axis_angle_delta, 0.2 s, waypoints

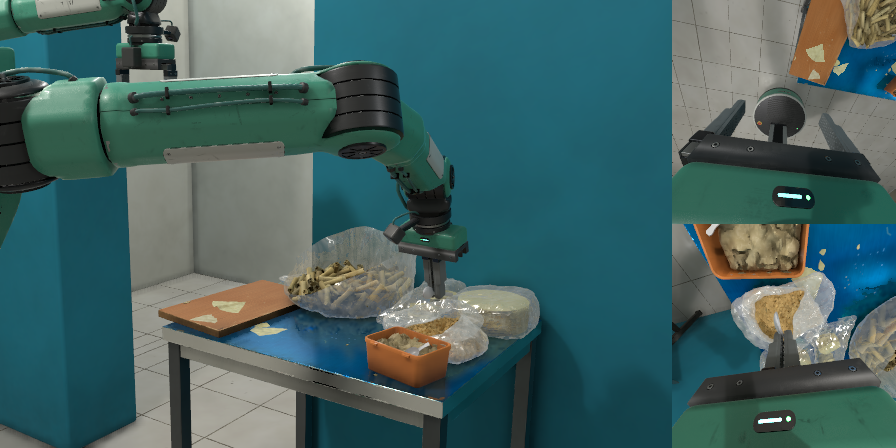R 707 -500 854, 23 -1 -97, 7 100 0, 3. L 575 56 1147, 0 0 -100, 0 -100 0, 110. Camera -469 -1044 1237, 82 53 -20, 54 -84 2

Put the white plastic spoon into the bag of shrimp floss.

right position: 0.0 -0.4 -0.9; rotation: 0.02 0.01 1.00 4.0; gripper: 0.6
left position: 0.0 0.0 0.0; rotation: -0.73 -0.68 0.04 0.1
